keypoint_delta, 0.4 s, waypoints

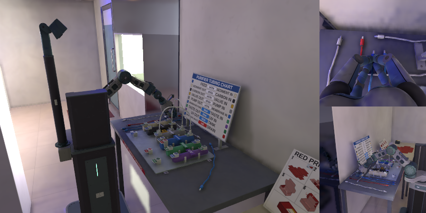R 106 686 1830, 55 78 29, -15 44 -89, 4, tips 0 -9 159, 11 0 159, 0 14 158, -13 0 159. Base. Camera 728, -1 32 95, 100 2 0

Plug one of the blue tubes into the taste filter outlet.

R433360465500498504503494512t500508496i490500495m500491496r511500495 B500500500
